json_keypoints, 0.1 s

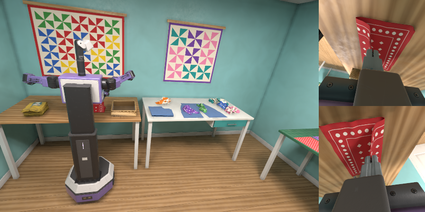R 405 -106 138, -17 39 -90, -98 -12 13, 3. L 414 223 139, -16 -40 -90, 98 -13 -12, 1. Base. Camera -1437 -383 881, 89 -22 -39, -20 -98 9
{"right": {"points": [425.6, -153.5, 246.7, 416.4, -104.7, 136.9, 394.1, -107.6, 139.8]}, "left": {"points": [433.8, 270.0, 247.2, 424.7, 221.2, 137.4, 403.6, 223.9, 140.1]}, "base": [0.0, 0.0, 0.000]}

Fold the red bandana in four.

{"right": {"points": [426.7, -153.8, 245.6, 418.7, -104.9, 135.6, 393.9, -108.1, 138.9]}, "left": {"points": [434.5, 270.0, 246.9, 425.2, 221.2, 137.1, 404.2, 224.0, 139.8]}, "base": [-0.2, 0.0, 0.000]}
